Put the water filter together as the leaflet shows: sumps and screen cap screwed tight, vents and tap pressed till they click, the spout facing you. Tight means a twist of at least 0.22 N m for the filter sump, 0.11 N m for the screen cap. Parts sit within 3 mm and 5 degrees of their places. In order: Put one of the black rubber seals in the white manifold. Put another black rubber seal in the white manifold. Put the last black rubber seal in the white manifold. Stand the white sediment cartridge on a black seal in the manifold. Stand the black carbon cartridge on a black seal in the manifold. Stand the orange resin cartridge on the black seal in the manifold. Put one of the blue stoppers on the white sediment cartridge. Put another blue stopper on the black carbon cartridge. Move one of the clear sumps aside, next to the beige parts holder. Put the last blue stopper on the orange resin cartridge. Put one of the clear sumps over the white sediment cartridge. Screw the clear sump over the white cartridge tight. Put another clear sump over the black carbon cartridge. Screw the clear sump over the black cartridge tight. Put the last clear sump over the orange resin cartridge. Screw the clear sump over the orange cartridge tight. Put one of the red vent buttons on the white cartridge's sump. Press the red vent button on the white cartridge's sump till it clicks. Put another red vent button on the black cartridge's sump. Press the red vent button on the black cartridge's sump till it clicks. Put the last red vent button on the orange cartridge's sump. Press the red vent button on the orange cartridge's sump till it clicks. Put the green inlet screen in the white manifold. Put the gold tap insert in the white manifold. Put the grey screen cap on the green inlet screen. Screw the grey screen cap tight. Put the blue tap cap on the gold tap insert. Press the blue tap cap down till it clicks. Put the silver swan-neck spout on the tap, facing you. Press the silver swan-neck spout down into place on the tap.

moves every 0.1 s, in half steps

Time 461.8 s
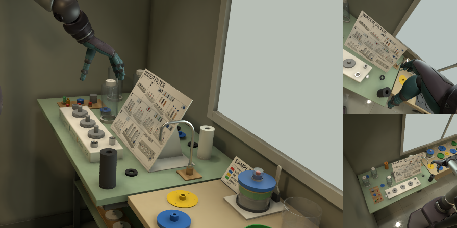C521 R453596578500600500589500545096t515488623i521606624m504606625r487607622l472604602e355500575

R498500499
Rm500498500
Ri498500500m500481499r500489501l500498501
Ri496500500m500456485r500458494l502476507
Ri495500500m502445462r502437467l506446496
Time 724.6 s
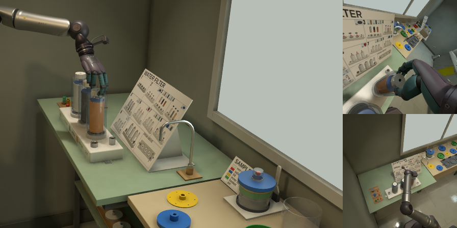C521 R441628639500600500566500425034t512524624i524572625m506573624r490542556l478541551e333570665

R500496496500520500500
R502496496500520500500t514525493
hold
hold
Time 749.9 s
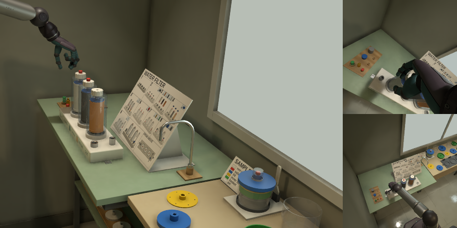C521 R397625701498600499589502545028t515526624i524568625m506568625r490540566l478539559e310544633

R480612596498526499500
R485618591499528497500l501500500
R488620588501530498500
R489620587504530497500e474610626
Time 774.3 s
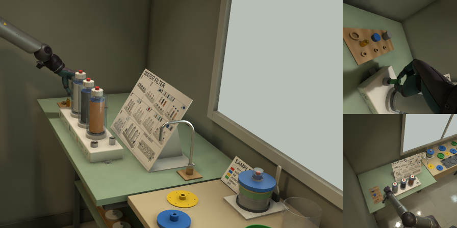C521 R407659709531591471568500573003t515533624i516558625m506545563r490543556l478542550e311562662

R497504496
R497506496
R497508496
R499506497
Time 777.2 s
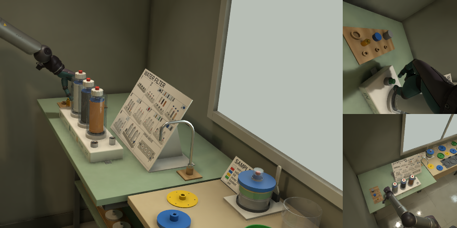C521 R406661709531591471568500573014t515527624i515567625m507544571r490541563l478540556e311563663

Rt500484503i500518502m499500521
Rt500474502i505529501m497527546r500499501l501500502
Rt500468498i508529498m496555547r500500501
Rt500476496i506519497m501559529r500500501
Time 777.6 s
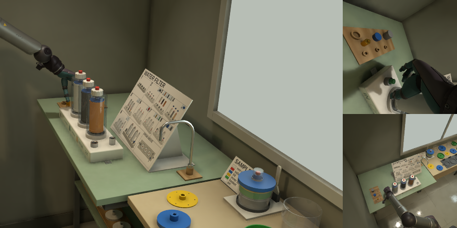C521 R406661709531591471568500573065t515501626i519596627m504567618r490540565l479539559e311563663

Ri505510498m503533507
Ri502504499m503516500
Rm501507499
hold
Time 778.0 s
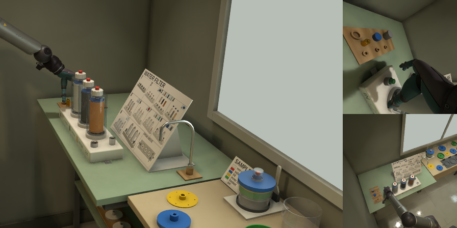C521 R406661709531591471568500573096t515488623i523605625m506605626r490540566l479540559e311563663

hold
R485500533508504506500
R470504568515508514500t500511501i500495501m500494500
R454506602526514524500t500517501i500488501m500488500
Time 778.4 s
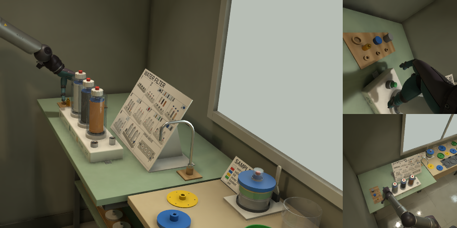C521 R404661714527593474570500572096t515490623i523604625m506605625r490540566l479540559e312564664

R447508617532518530500t500515501i500487500m500488500
R446510618535518532500t500513500i500489500m500488500e520524522
R451514610535518532500t500514500i500489500m500488500e519526523
R463526582528514524500t500513500i500487500m500488500e519528523
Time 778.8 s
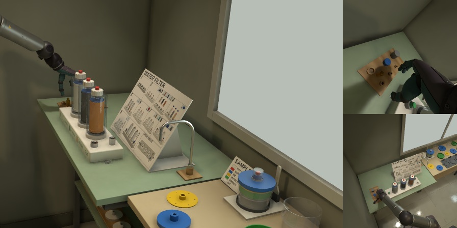C521 R395664735508599491577500564063t515510624i523588626m506589625r490540566l479540559e315568667

R475536553521510515500t500512500i500489500m500488500e517526520
R487530525t500509500i500488500m500488500e513518514
R494514508507502504500t500501500i500495500m500489500e508508506
R497502501t500502500i500495500m500495500e504502502
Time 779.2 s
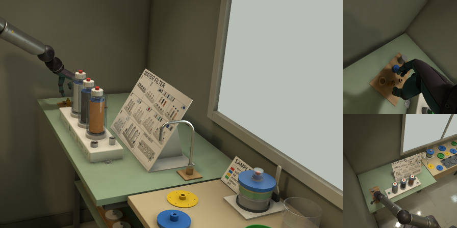C521 R391669742501600500580500560037t515522624i523573626m506574625r490540566l479540559e317571670

Rt500499500i500499500m500500499e501502503
Rt501505499i500496499m500499499r500500499l500500499
Rt500502500i500498500m500498500r500500501l500499500
Rt500503500i500498500r500501500
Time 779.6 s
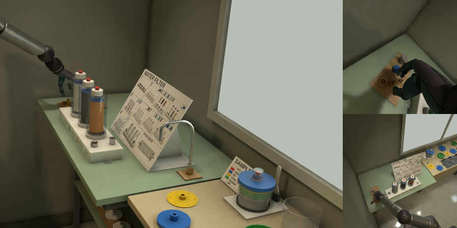C521 R391669742500600500580500560033t515523624i523571625m506572624r490540565l479540559e317571670

Rt500506499i500497500m500497500r500501498l500500498
Rt500501500i500499500m500499500r499500500l500501500
Rt500498500i500501500r500500501l500500501
hold
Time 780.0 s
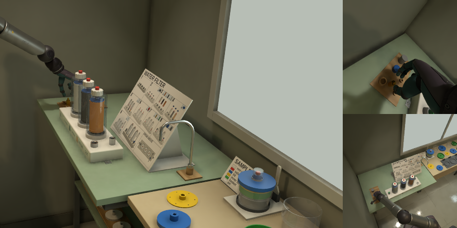C521 R391669742500600500580500560028t515526624i523569625m506569625r490540565l478539559e317571670

hold
hold
R499522497
R499544497t500504500i500495500m500496500
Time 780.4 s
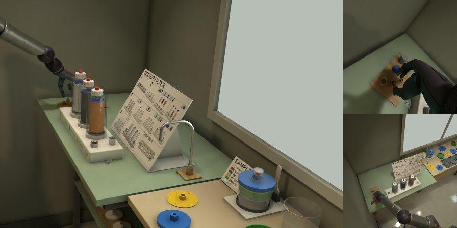C521 R391671742500600500580500560031t515524624i523570625m506569625r490541566l478539560e317571670

R499548497
R499530497i500495500m500496500
R499512497500498500500t500503500i500495500m500496500
Rt500503500i500495500m500496500
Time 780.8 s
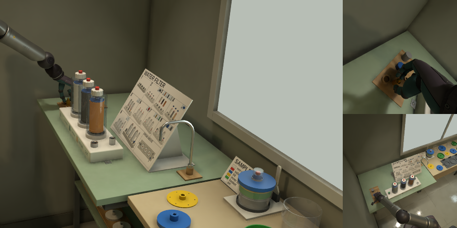C521 R391676742500600500580500560020t515528624i523563625m506564625r490541566l478539560e319574672

Ri500495500m500496500
Rt500503500i500495500m500496500
R499496497500502500500t500503500i500495500m500496500
Rt500504500m500496500
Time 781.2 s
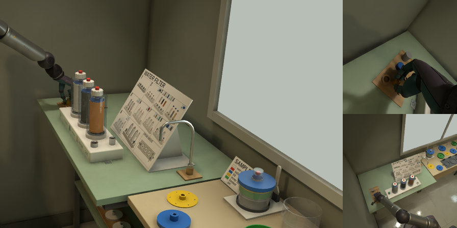C521 R391676742500600500580500560013t515531624i524558626m506559625r490541566l478539560e319574672

Rt500499500i500500499m500496500
Rt500501500i500498499m500499500
Rt500506499i499496499m500499499r500500499l500500499
R502496496t501509498i499495499m500499499r500500497l501500497
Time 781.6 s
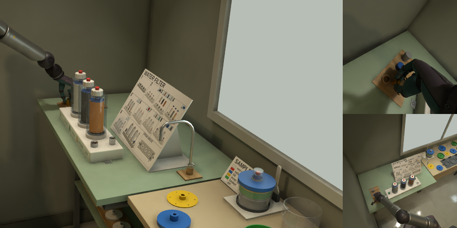C521 R391676742500600500580500560012t515531625i524557626m506558625r490541566l478539559e319574672

R505480494t501509498m500498499
R516462490i499495498m500497498r500500497l501501497
R540440478500498500500r500500497l501501497
R566430464499496502500t501508497
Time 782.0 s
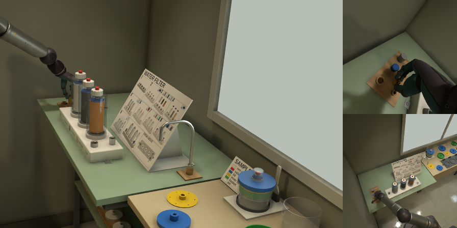C521 R395670740500600500580500561011t515531624i524557625m506558625r490541561l479540555e320571670

R593426451499494502500t501509497r500500497l500500498
R607428440498494504500l500500498
R616434431498494504500i499494498r500500497l500500498
R617438425m500496499l500501498
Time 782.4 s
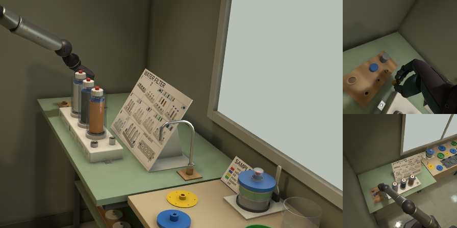C521 R414658730498600498577502563011t515532624i524557625m506558625r491540558l479540553e334565661

R615444415499496502500t501509498r499501498
R612450409500494500500
R606456397500494500500l500501499e566490442
R601460390501494498500t501510497r500501499
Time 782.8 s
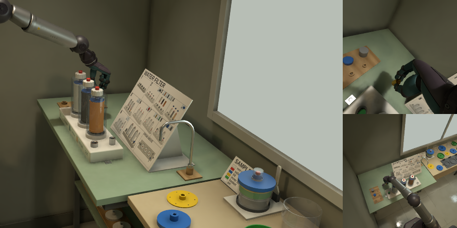C521 R433650714498600498575503566011t515532624i524557625m507558625r490541557l478541551e347562650

R592470381m499496498
R585474377501496498500t502511497i499494498r500501499
R580480370501494498500r500501499
R577484367503494499500i498493498
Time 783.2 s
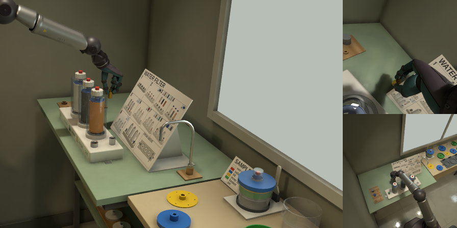C521 R449646693499600498573502568010t515532624i524557625m506557625r490542556l478542551e356560638

R574488365
R570490363504496500500
R565494360504494502500
R561496358
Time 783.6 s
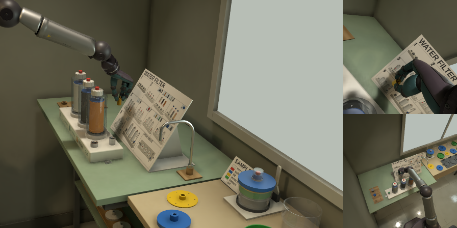C521 R461645669499600500571501570010t515532624i524557626m506557625r490543556l478542551e365560624

R551500356503496504500
R539506354e530512432
R518512350504498502500e517502432
R492518352502500501500e502490431
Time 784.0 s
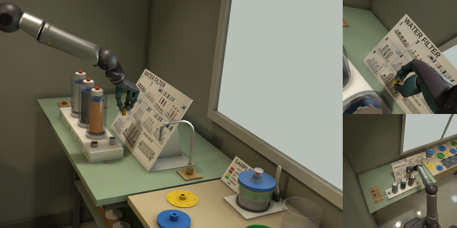C521 R467646647497600501570501571010t515532624i524557626m506557625r490543556l478542551e370562612

R461526361503504499500e479476431
R435534372501506498500
R412542390499508497500
R403548408497506496500
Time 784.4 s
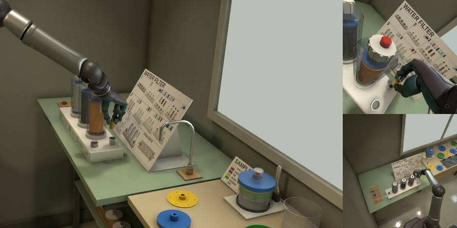C521 R458651624498600502572500569010t515532624i524557626m506557625r490543556l478542551e365557600

R408550433496506498500
R426548456496504498500
R453532478
R478516491
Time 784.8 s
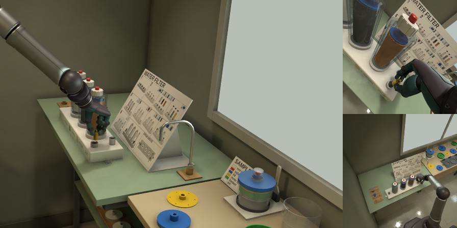C521 R445660615500600500574500567010t515532624i524557626m506557625r490543556l478542551e358553594

hold
hold
Rt500510497i499492497m500497499
hold
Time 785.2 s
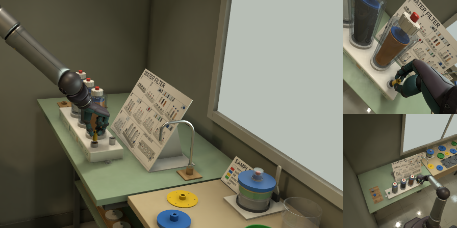C521 R444660615500600500574500567010t515532624i524557626m506558625r490543556l478542551e358553593

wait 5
R497500501
hold
hold
R497498501t502510497m500496498
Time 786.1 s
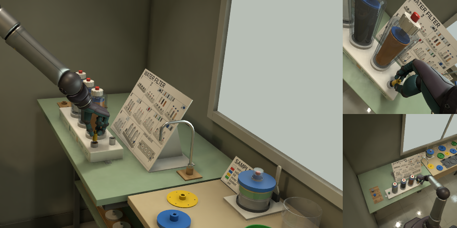C521 R444660615500600500574500567010t514532624i524556625m506558625r490543556l478542551e358553594

hold
hold
hold
R496502500
R495504502
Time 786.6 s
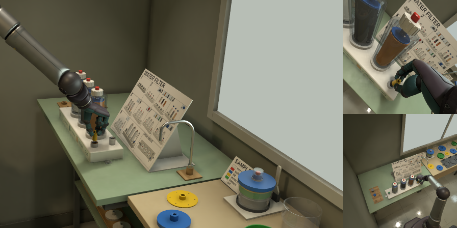C521 R444660615500600500574500567010t515532624i524556625m506558625r490543556l478542551e358553594

R495506502
R497506501
R498508499
R498510499
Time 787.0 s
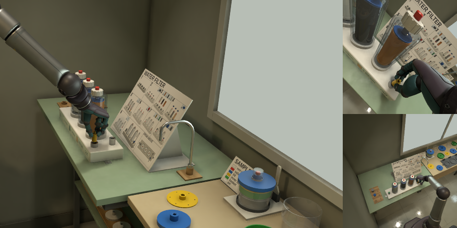C521 R444662615500600500574500567010t515532624i524556625m506558625r490543556l478542551e359553593

R498512499
R497512501
R497512501t503510497i498492497m500497499
R498512499
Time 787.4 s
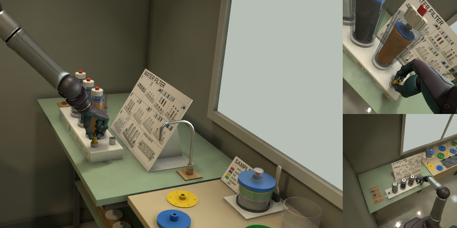C521 R444664615500600500574500567010t515532624i524556625m506558625r490543556l478542551e360554592

R498512499
R498512499
R498512499
R498508499
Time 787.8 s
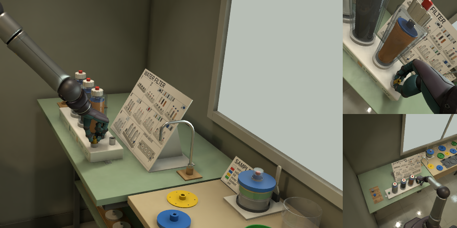C521 R444666615500600500574500567010t515532624i524556625m506557625r490543556l478542551e361555592

hold
R497504501
R497498501
hold
hold
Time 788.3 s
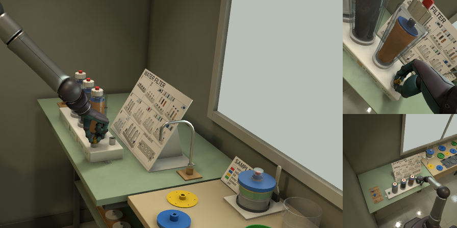C521 R444667615500600500574500567010t515531624i524555625m506557625r490543556l478542551e361555592

R497498501
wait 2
Rt501507499i499496499m500499500
R497496501t500501500i500499500
R497478501t500498500i500502500m500502500
R501460503t500496500i500504500m500504500
R516444508502498501500t500493500i500510500m500509500r500499501l500499501
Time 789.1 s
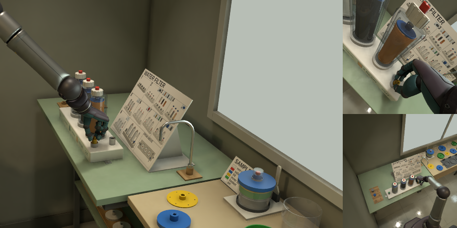C521 R444664615500600500574500567015t515529624i524557625m506559625r490543556l478542551e360554592

R537442519504496505500t500496500i500509500m500507500r500497503
R568446544507490508500t500486500i500517500m500516500r500498506l500498505
R588452570508484511500t500489500i500515500m500514500
R593460595508480511500m500511500r500500503
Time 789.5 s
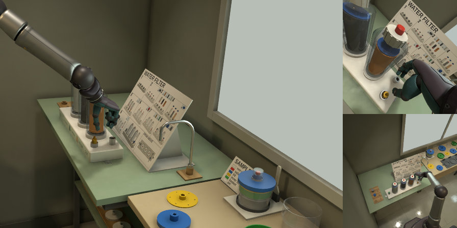C521 R454654622496600504570500571044t515517624i524575625m506575625r490540561l478539555e364556597

R584464613506478510500r500500502l501499503
R560470629502476505500r500500502
R532474640497476501500r500500502l501499502
R497478647495478497500r500500502l500500502
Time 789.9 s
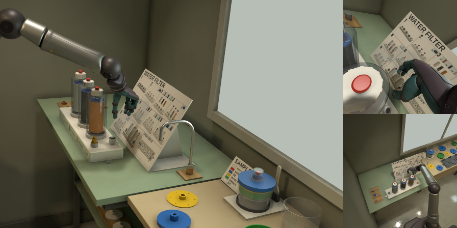C521 R466649643490599504560503580051t515514624i524579625m506580625r490540564l479538558e375566606

R472482647492480494500r500500502
R450490645489482490500r500500502l500501501
R439496642487484486500e462480579
R429502639488486485500e453478579
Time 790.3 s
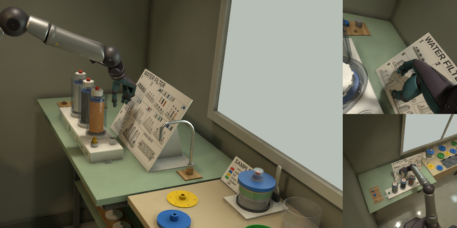C521 R459647669495600497550505586051t515514624i524579625m506580625r490540566l479539559e372565618

R428504636488488480500
R428510636488488480500
R433514636489488478500
R434522637490490479500
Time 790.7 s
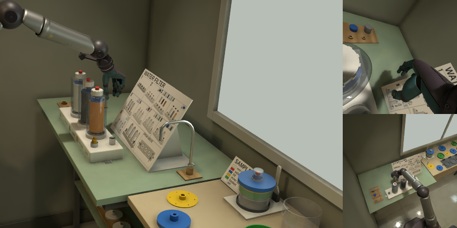C521 R449648690505599490545507589051t515514624i524579625m506580625r490540566l479539559e363563632

R436526638491490478500
R437530636491490478500
R439530637494490477500
R439530637495492475500
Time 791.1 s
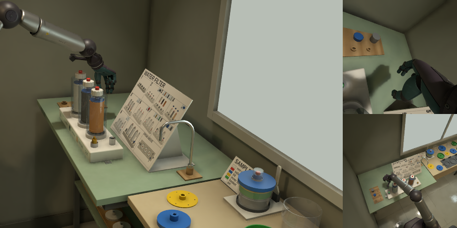C521 R438654717520597485540506592051t515514624i524579625m506580625r490540566l479539559e356566647

R437532636497492476500
R435532635497490476500
R435534631497490476500
R435534626497490476500
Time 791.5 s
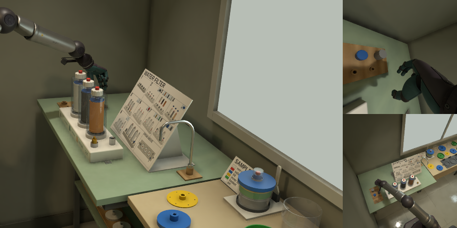C521 R429659738533593484536504593051t515514624i524579625m506580625r490540566l479539559e346575664

R437536618498492477500e432580584
R447536599499492479500e444578570
R459536576501494485500e458570555
R475524544
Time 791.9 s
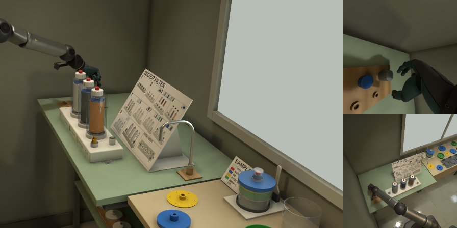C521 R419666758545588484532501595051t515514624i524579625m506580625r490540566l479539559e336588677

hold
R496500503
hold
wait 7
R500496496
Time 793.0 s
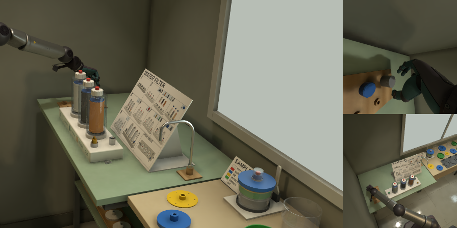C521 R417668762547587485531500595051t515514624i524579625m506580625r490540566l479539559e335590678

hold
hold
R500498496
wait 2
R499512497
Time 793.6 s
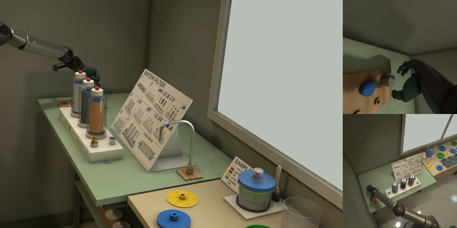C521 R417668762547587485531500595051t515514624i524579625m506580625r490540566l479539559e335590678

R500528496
R500542496
R499540497t500506500i499494500m500494500
R499532497t500512500i499488500m500488500
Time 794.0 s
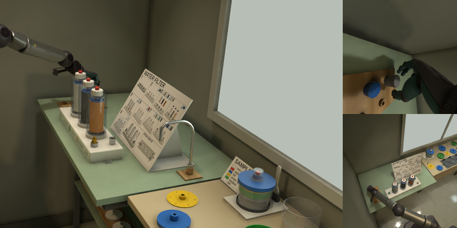C521 R418674762547587485531500595049t515515624i524578625m506578625r490540566l479539559e335593679

R499520497t500512500i500489500m500489500
R499508497500498500500t501503500i500499500m500499500
Rt501508498i500498499m500499499r500500498l500500498
Rt502515496i499494498m500495497r500500497l501500497
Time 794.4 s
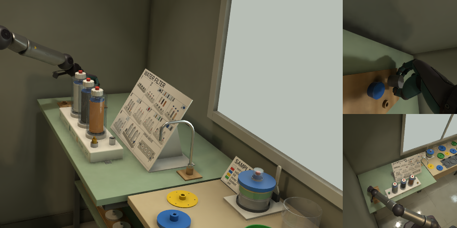C521 R418677762547587485530500595034t515523624i524571625m506571625r490540566l479539559e335594680

Rt502516496i499491498m500493497r500500497
Rt502516496i499490498m500491498r500500497l501501497
Rm500492498r500500497
Rr500500497l500500498
R499496497r500500497l500500498
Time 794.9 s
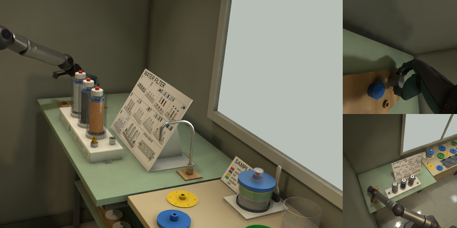C521 R418677762547587485530500595031t515524624i524570625m506570625r490540560l479540554e336594680

R498480495500502500500
R497464489500506500500r500501497l500501498
R492450467501514498500
R486448439500524500500
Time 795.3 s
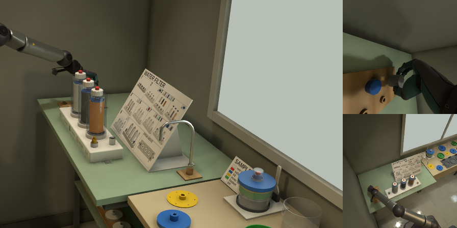C521 R417672760547587484533500594031t515524624i524570625m506570625r490541558l479541552e333591679

R481450409500540500500r499501499l500501499
R478448390500552500500
R475448377498562499500
R475446373498568499500r500501499
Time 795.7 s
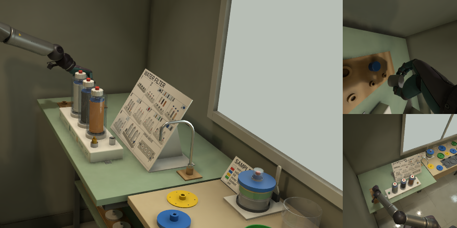C521 R413664742541587472557500582031t515524624i524570625m506570625r490541557l478542551e318583678

R476448371498570499500
R475450373498568499500
R478456381498558499500
R478464394498548499500
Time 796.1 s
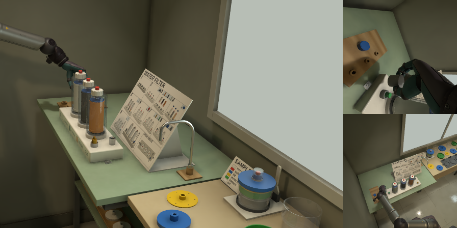C521 R409656720527587458584500554031t515524624i524570625m506570625r490542556l478542551e305580676

R484488418498534499500e465504498
R488510444498524499500
R496516469498514499500
R498510486
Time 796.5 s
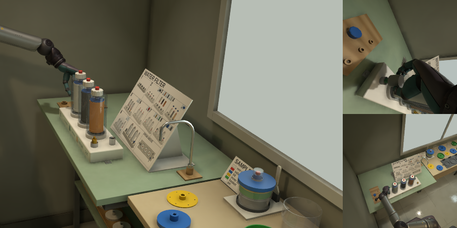C521 R406656709520587454592499538031t515524624i524570625m506570625r490542556l478542551e300581676

hold
hold
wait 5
R499500497
R499502497
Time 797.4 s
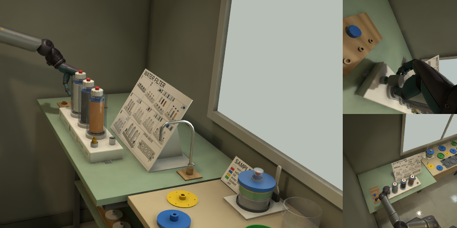C521 R406656709519586454593499538031t515524624i524570625m506570625r490542556l478542551e300581676

R499504497
R499504497
R499506497
R499508497
